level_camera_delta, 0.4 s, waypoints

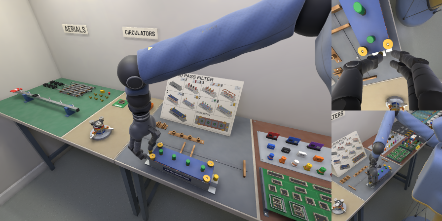R -83 493 421, 2 100 3, -71 3 -70, 18, tips 0 -21 176, 15 20 178, -15 19 178. Camera 576, 0 57 82, 100 0 0

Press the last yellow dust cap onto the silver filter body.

R502517501500500500501t500499500m500500500
